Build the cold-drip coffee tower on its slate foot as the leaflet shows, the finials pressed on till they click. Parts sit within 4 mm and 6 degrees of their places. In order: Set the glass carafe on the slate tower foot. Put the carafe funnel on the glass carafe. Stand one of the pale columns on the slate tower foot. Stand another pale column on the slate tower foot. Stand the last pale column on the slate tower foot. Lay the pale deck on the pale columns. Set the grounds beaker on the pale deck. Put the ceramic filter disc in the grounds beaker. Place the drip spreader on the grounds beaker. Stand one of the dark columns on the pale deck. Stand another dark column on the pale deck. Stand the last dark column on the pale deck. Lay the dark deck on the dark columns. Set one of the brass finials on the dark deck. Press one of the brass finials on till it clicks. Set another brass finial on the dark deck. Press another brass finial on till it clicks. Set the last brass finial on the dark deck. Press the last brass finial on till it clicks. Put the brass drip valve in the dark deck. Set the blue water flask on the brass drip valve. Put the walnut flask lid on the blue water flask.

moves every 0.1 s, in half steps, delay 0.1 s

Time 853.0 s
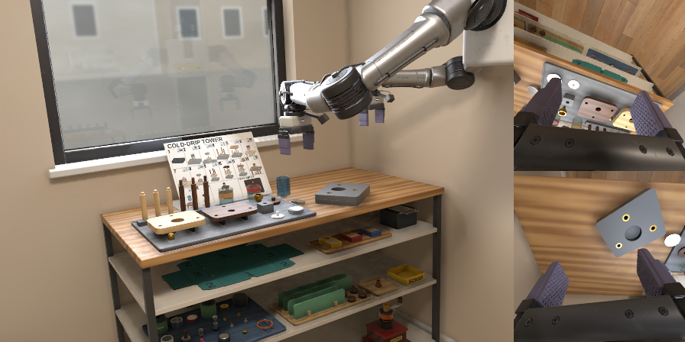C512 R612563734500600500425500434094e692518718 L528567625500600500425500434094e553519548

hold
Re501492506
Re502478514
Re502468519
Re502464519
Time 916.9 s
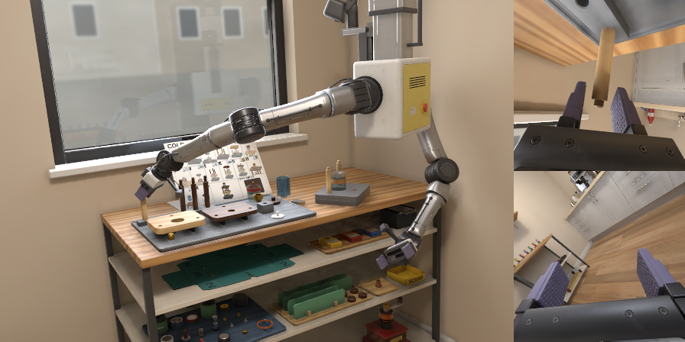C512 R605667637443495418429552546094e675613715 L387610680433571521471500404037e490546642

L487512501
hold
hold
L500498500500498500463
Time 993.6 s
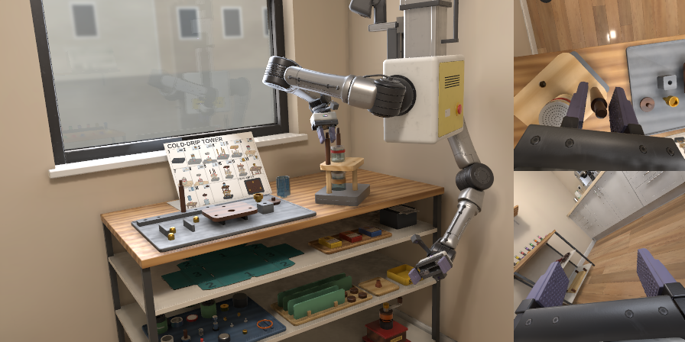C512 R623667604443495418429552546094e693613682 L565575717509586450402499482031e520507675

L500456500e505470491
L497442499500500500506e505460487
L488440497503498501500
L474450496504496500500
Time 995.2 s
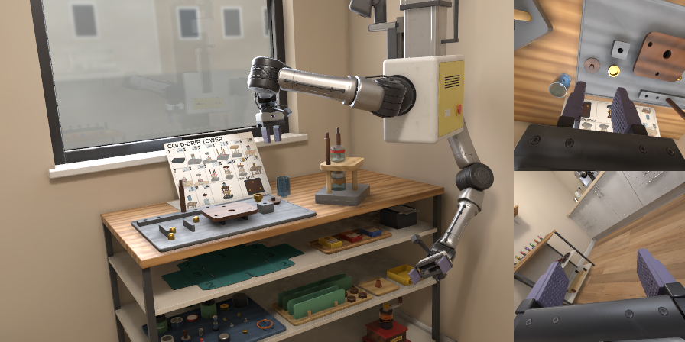C512 R623667604443495418429552546094e693613682 L509572708505600492414500449037e507507632

L393532485519482514500
L393532485520482515500
L393530485520480515500
L393530485518480516500e497524484
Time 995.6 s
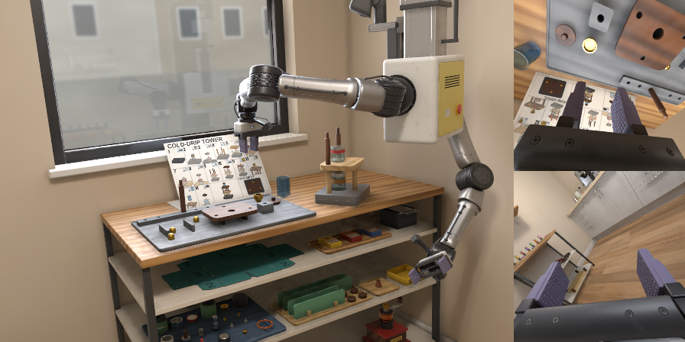C512 R623667604443495418429552546094e693613682 L485579705496600506421500438037e506514624

L393530485518482516500e497522493
L393530483516482517500e497522499
L393530483516482517500
L391528486517482519500
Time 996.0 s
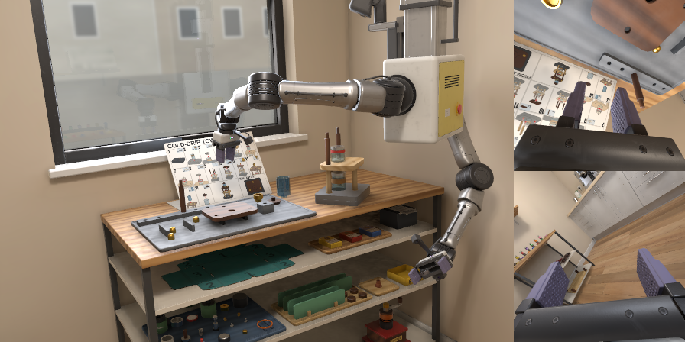C512 R623667604443495418429552546094e693613682 L462585701483597517431500428037e505519622

L393528485515482520500
L396528486514482518500
L409524487513484516500
L426520490511486515500
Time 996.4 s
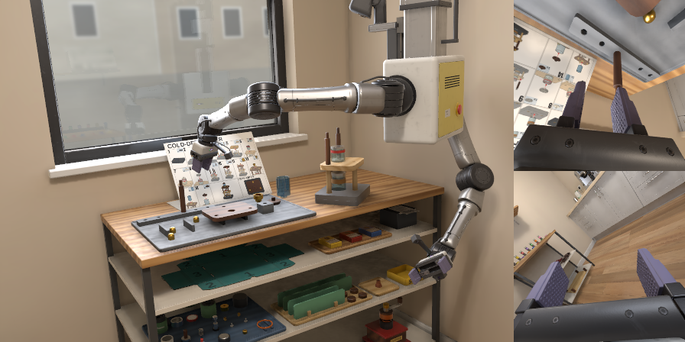C512 R623667604443495418429552546094e693613683 L439592697467591524441500419037e504527625

L449514494507490510500
L470508500505496507500
L486502502502498504500
L496502502
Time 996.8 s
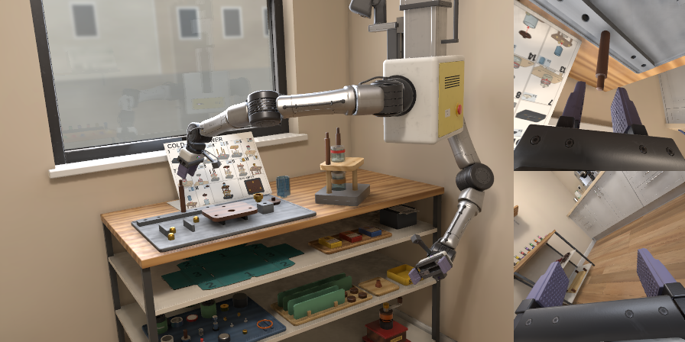C512 R623667604443495418429552546094e693613682 L426595695458587527447501415037e504533630

hold
hold
hold
hold
L502500504
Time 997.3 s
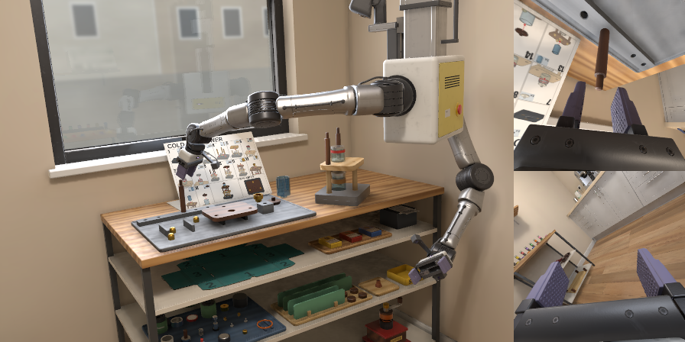C512 R623667604443495418429552546094e693613682 L426595695458587526448500415037e504533630

hold
hold
hold
L496506502
L493514503e502506514
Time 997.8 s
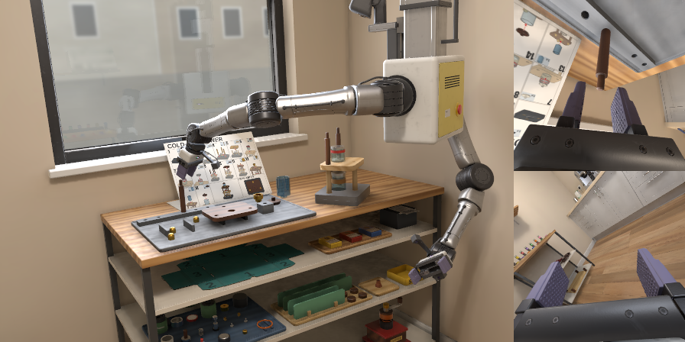C512 R623667604443495418429552546094e693613683 L426595695458587526448500415037e504533631

L486526508e504518529
L479536511e507534543
L477544512e511544552
L479542511e514544557
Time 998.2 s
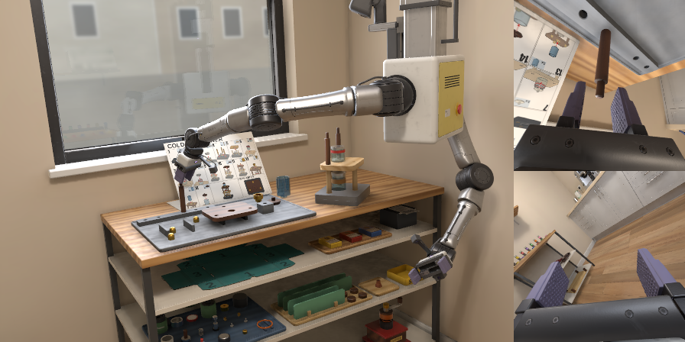C512 R623667604443495418429552546094e693613682 L423600697458587526448500415037e505538637

L483532507
L489520505
L494508502
hold
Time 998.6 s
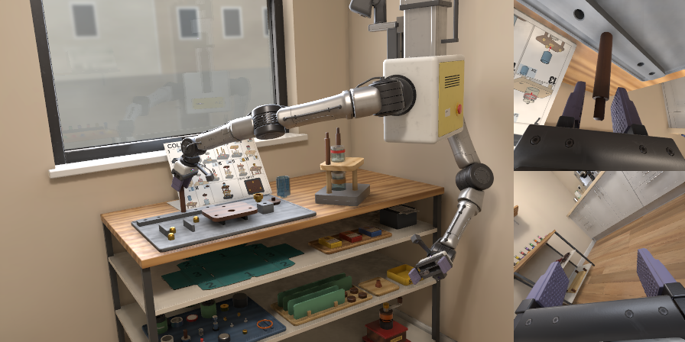C512 R623667604443495418429552546094e693613682 L420607699458587526447501415037e507545647

L500498500501500502500
L500500500501500502463
hold
hold
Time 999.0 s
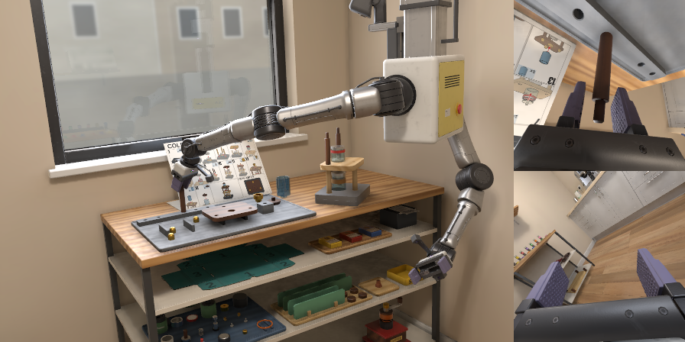C512 R623667604443495418429552546094e693613682 L420608699457586527448500415037e507546647

hold
hold
hold
hold
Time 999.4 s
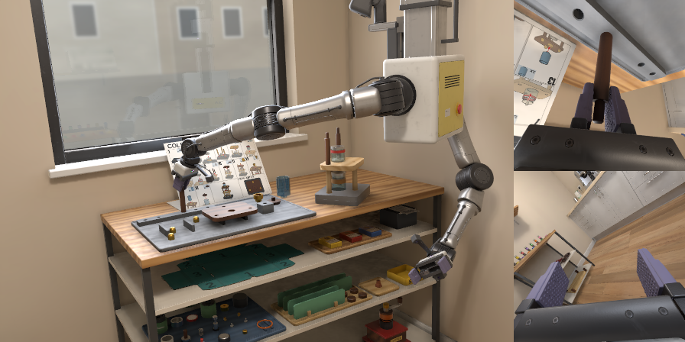C512 R623667604443495418429552546094e693613682 L420608699457586527448500415018e507546647

hold
hold
hold
L499500498
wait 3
L500490500
L500476500
L501452502
L508436508
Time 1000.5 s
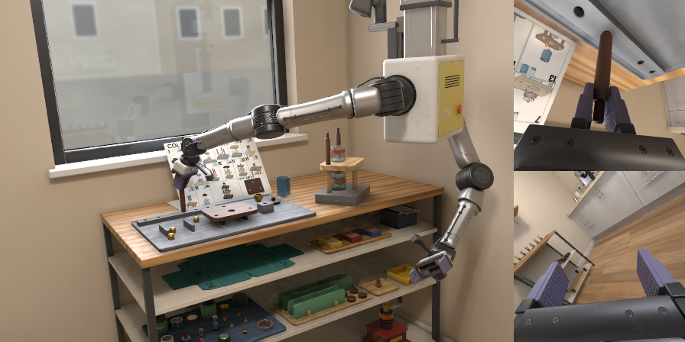C512 R623667604443495418429552546094e693613682 L420605699457586527448500415018e507544646

L527424523
Re501500502 L547424538e493430468
L558436549e497434482
L559452551499502498500
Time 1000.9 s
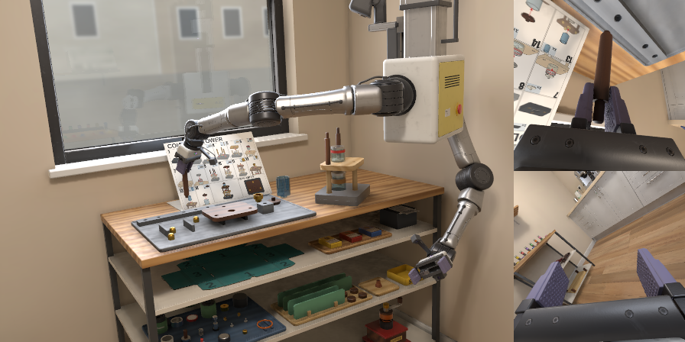C512 R623666604443495418429552546094e693613683 L427588705457586527448500415018e505528638

L551468543
L541476535
L537482530
L543480534
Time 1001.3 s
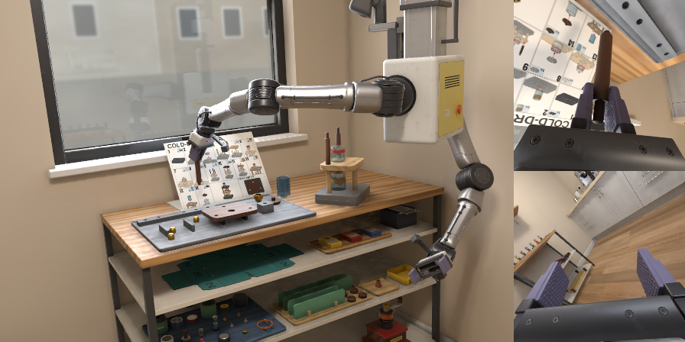C512 R623667604443495418429552546094e693613683 L437582713458587527447500415018e505523638

L559476540e504468505
L574468546500502500500e505460507
L587464550e506462508
L592466545e508462508
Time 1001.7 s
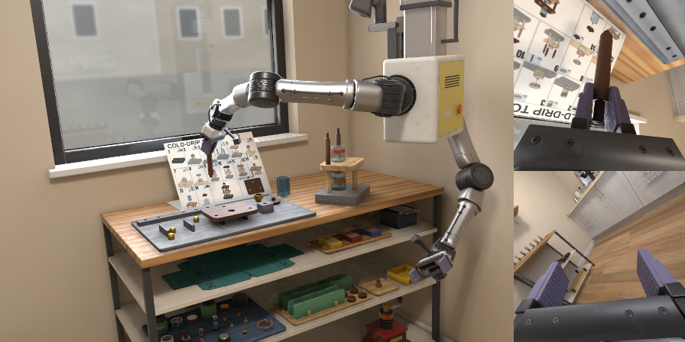C512 R623666604443495418429552546094e693613683 L449576721458586527447500416018e506517639

L596466541e508462509
L600464535e509462507
L602466530499502498500e509464507
L604468525e510464509
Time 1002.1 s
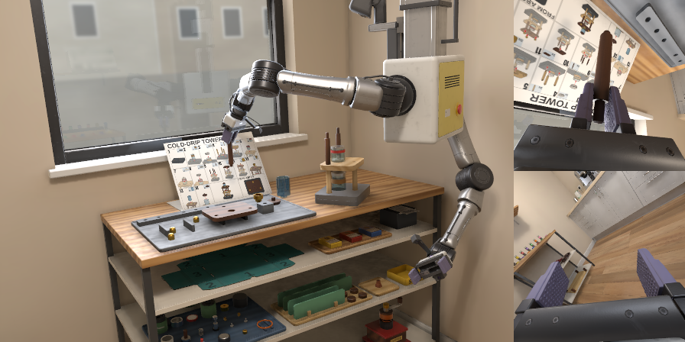C512 R623667604443495418429552546094e693613683 L469569730458586527446500416018e507509640

L605470520e512464512
L604470514500502500500e513464510
L606470509e514466512
L607472506e513470514
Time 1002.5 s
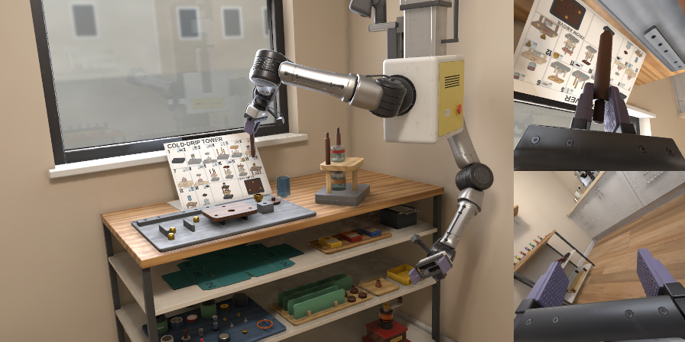C512 R623667604443495418429552546094e693613683 L492562734458587528445500416018e510501643

L607474502e514468518
L608474499e518464521
L605476496499502498500e520466522
L600478494e520468522
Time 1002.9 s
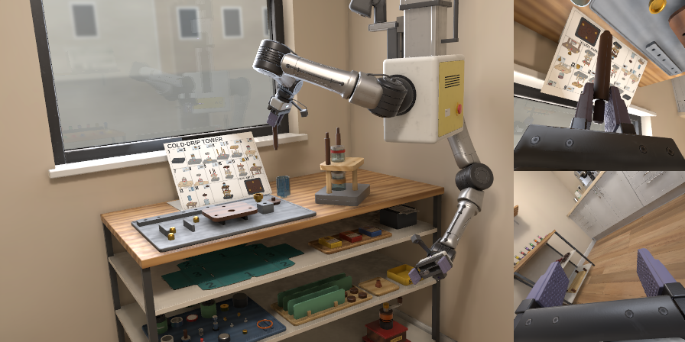C512 R623667604443495418429552546094e693613683 L516556735458586528445500417018e513494646

L586480491e518472521
L573484492e515476520
L564486492e518478521
L566488491
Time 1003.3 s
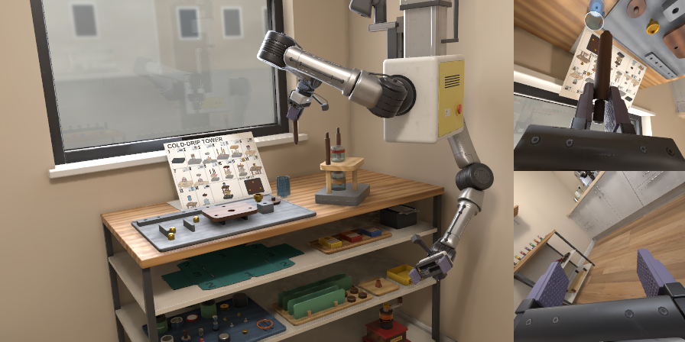C512 R623666604443495418429552546094e693613683 L535552733459587528444500417018e517487651

L580488489
L596486489500502500500
L603490486e540468548
L608498484e545468554
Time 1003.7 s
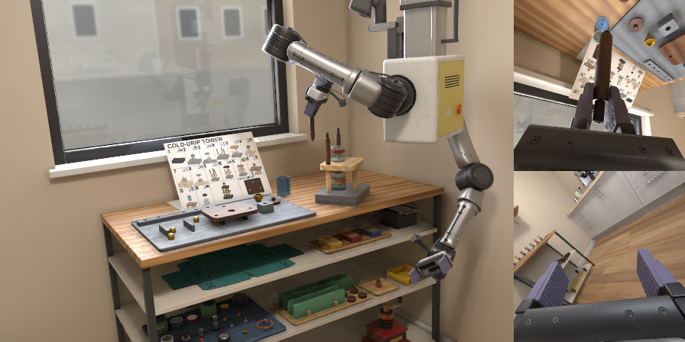C512 R623667604443495418429552546094e693613683 L555549730459587528444500417018e525480660

L609506485e549476564
L607520486e551486572
L597538487e554498579
L584556488e552512580
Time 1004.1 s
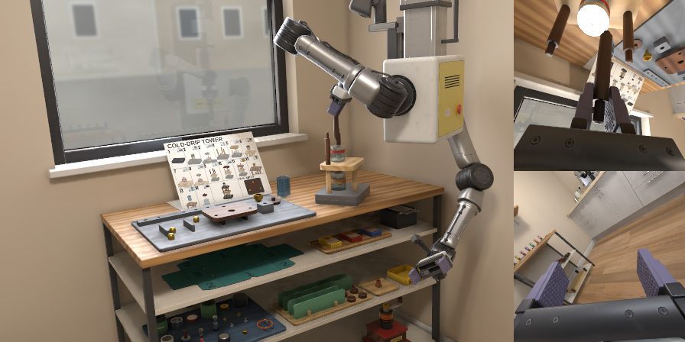C512 R623667604443495418429552546094e693613683 L576550727459587528444500417018e533477671

L558566492e539526570
L533566496499502498500e524534555
L514550498
L506532498
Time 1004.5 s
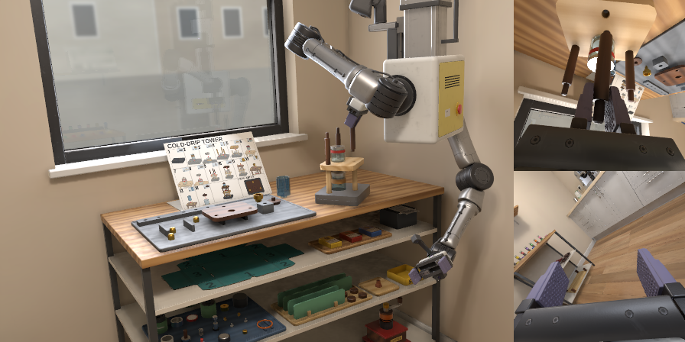C512 R623666604443495418429552546094e693613683 L589565726459587528443500418018e543483688

L500514500
L500504500
hold
hold
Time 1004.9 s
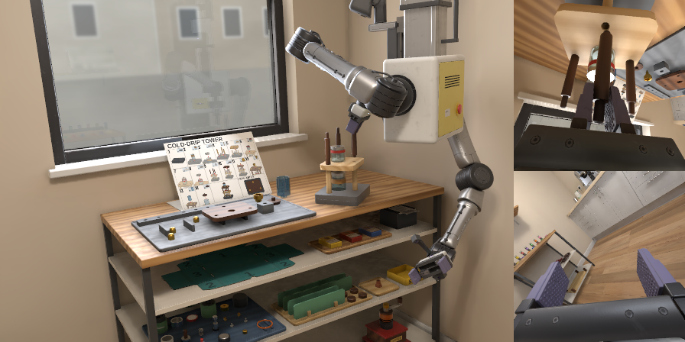C512 R623667604443495418429552546094e693613683 L590568725460587528443500418018e543484689

L499508503501500502500
L500518504
L502524506503500501500
L502526504
L500524500
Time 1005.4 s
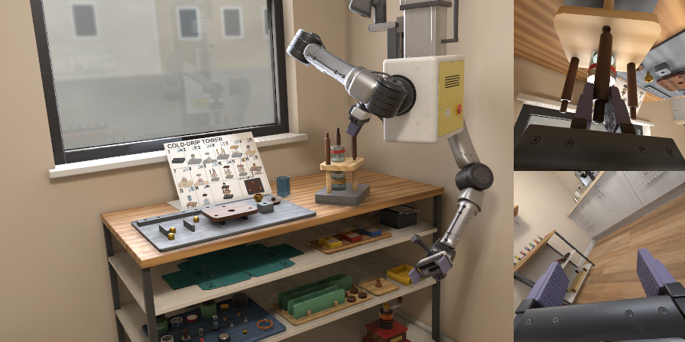C512 R623667604443495418429552546094e693613683 L590572726459586529443501418018e544487692

L500518500
hold
L500502500
hold
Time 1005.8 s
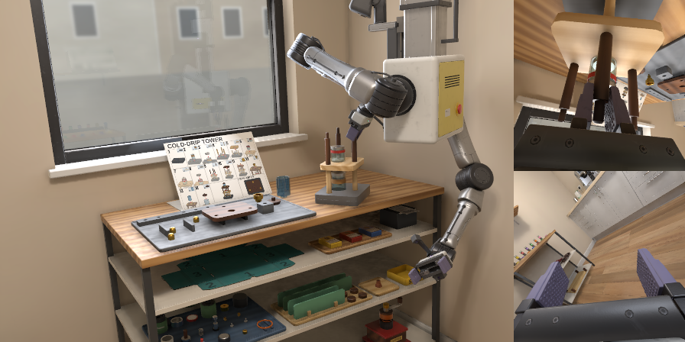C512 R623667604443495418429552546094e693613683 L590575726459586529443501418018e544489694

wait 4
L500502500500500500513
hold
hold
hold
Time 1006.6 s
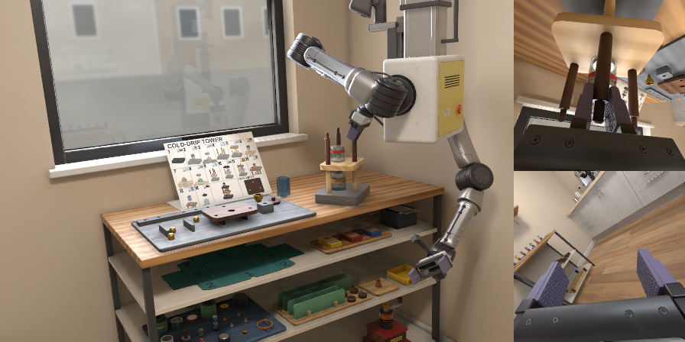C512 R623667604443495418429552546094e693613683 L590575726459586529443501418024e544489694

hold
hold
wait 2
L500488500
L500474500
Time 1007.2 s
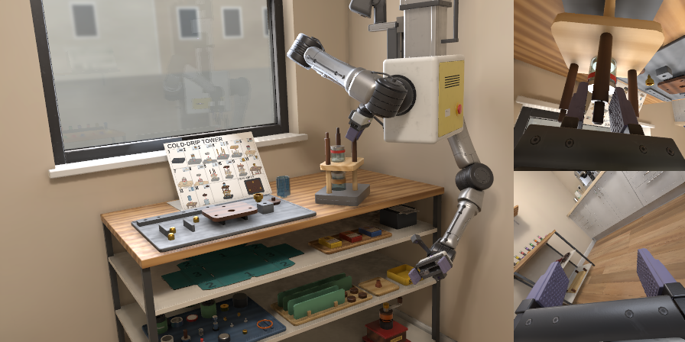C512 R623667604443495418429552546094e693613683 L590575726459586529443501418031e544489694

L498454501
L497438499500500500540e498456466
L488434497497496499540
L474440490496494495540
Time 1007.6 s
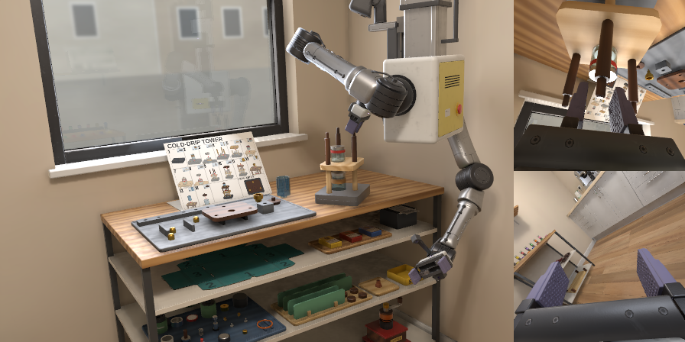C512 R623667604443495418429552546094e693613683 L589566726459586530443501418031e543483689

L446460480493488490540
L423482472492482486540
L407504466490476482540
L404518463489476481538
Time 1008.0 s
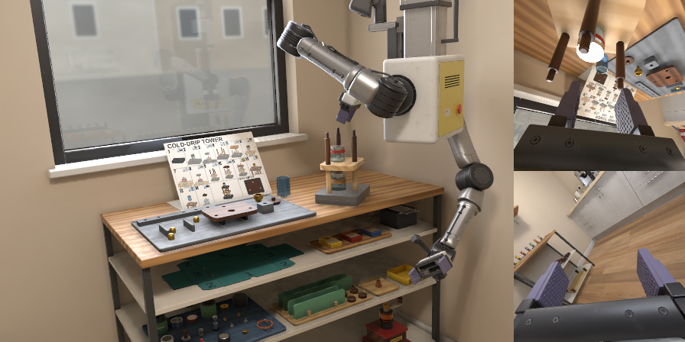C512 R623667604443495418429552546094e693613683 L579557722463590522451501413053e533480674

L402528464491476480500e432542407
L404534465491476480500e441544408
L404538465493476479500e448550409
L406540464493476479500e456552412
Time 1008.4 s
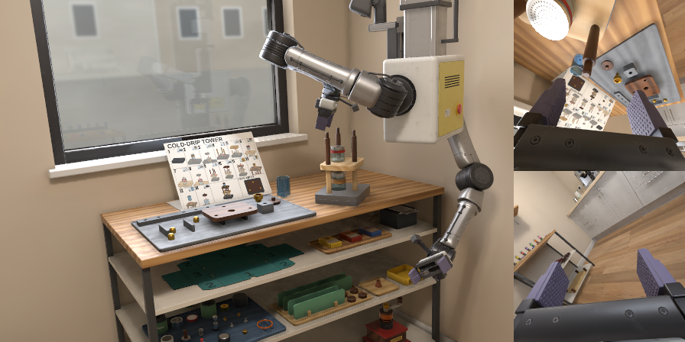C512 R623667604443495418429552546094e693613683 L558562714474596510467501405089e518489654

L407540466493476479500e464550417
L407542466496478480500e472552421
L407542466498478479500e478550424
L406540469498476479500
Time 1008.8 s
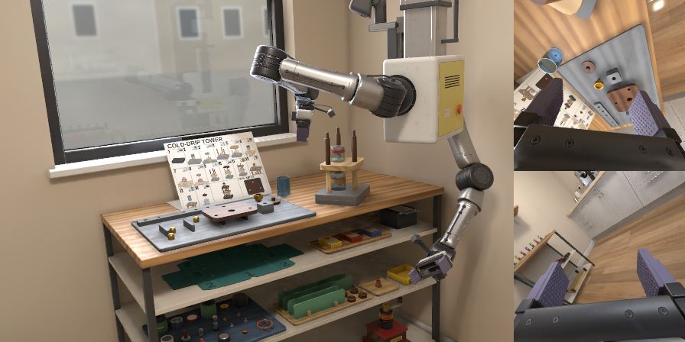C512 R623667604443495418429552546094e693613683 L537571707489599502484500401091e509500635

L406540469498476479500
L406540469499476478500
L408540468502476480500
L408540468502478480500
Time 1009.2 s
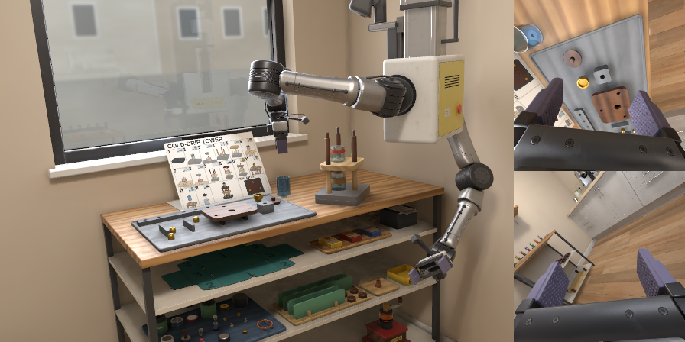C512 R623667604443495418429552546094e693613683 L517580700506600500502500400091e506511622

L407540471502478480500e498534475
L407540472502476480500e498532486
L407540471505476481500e498534490
L409542470505478481500
